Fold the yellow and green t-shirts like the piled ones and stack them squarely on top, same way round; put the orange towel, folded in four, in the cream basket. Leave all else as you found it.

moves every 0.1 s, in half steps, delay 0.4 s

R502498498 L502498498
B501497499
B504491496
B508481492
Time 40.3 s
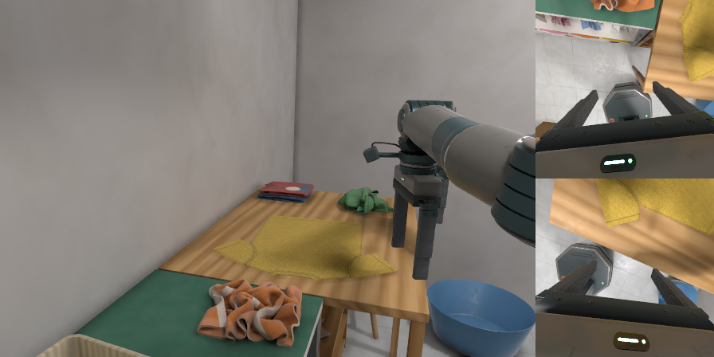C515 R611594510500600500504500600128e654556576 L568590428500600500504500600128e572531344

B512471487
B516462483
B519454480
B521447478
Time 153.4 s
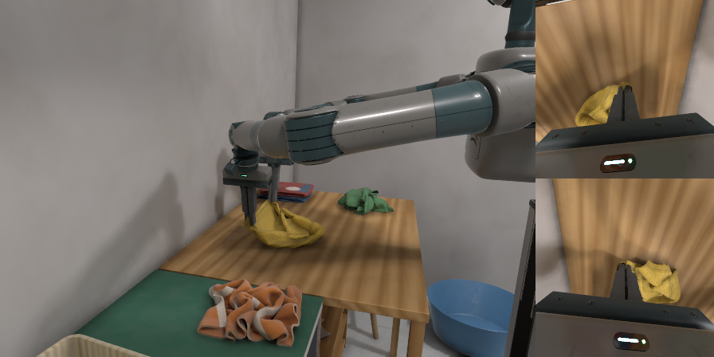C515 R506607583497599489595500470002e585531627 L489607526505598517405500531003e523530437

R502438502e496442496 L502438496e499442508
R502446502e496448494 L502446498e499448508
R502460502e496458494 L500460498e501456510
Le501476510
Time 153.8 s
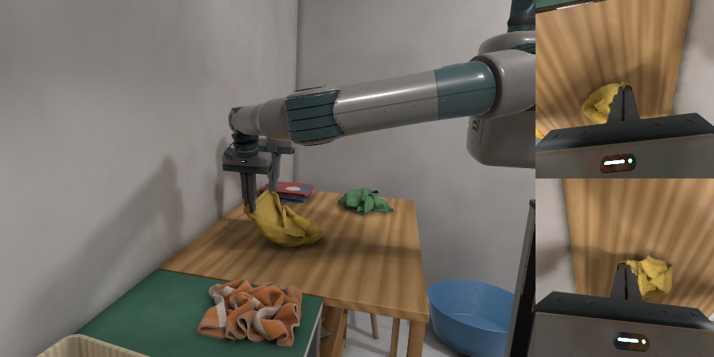C515 R507597583497599490595500470002e585523627 L489597526505598517405500531003e523521437

L502490496
hold
hold
hold
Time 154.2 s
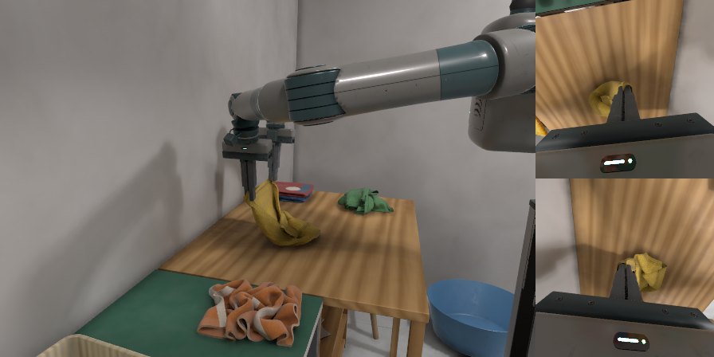C515 R506589583497599489595500470002e585514627 L489589526505598517405500531003e523512437

hold
hold
R506492500502494500500 L504490496498506502500
R510484499502486502500 L506484494496514504500
R516472497502474502500 L513472493496526506500
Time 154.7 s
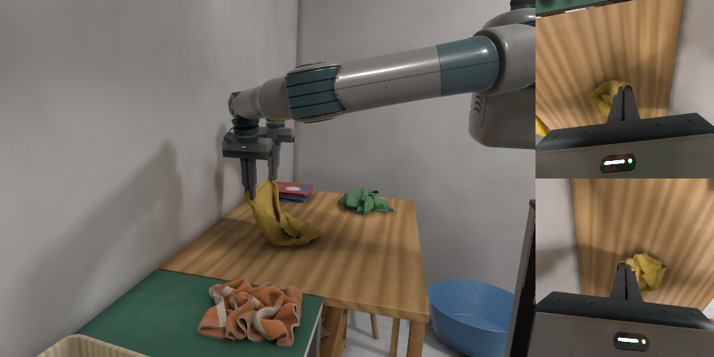C515 R506588583497599490595500470002e585512627 L489588526505598517405500531003e523510437

R522462496504464504500 L519462491495536508500
R527454494504458504500 L523454492493542510500
R531450492504456504500 L525450490493544510500
R533448492504456502500 L527450488493544508500
R535448493504456502500 L529450488494544506500
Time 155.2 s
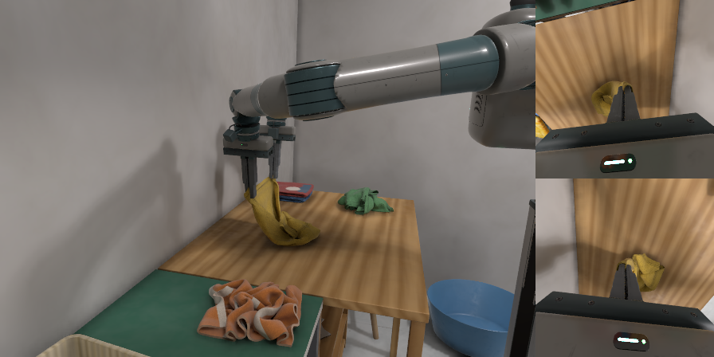C515 R507587582497599490597501476002e586511628 L490587525505599516407499536003e523509437

R535446493506454502500 L531448488494544506500
R535446491506454502500 L533446488496546506500
R537446491506454502500 L535444487496546506500
R539444491504454500500 L535444485496546506500
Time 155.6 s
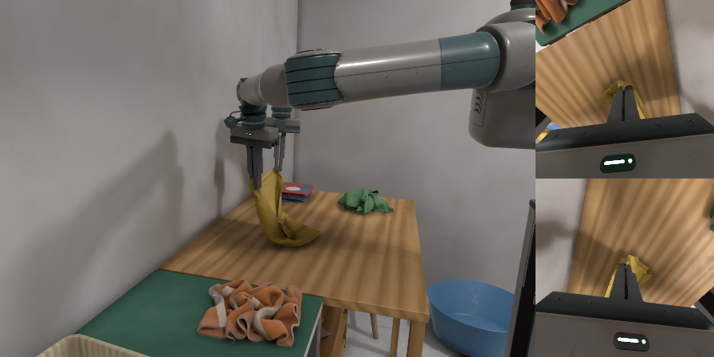C515 R511581582496599491600503496002e588507631 L493580524503599513416496554003e522504436

R541444489504454500500 L537444485494544506500
R541442489504456500500 L537444487494544504500
R541442489504456500500 L539444485494544504500
R543442489504456500500 L539442485496546504500
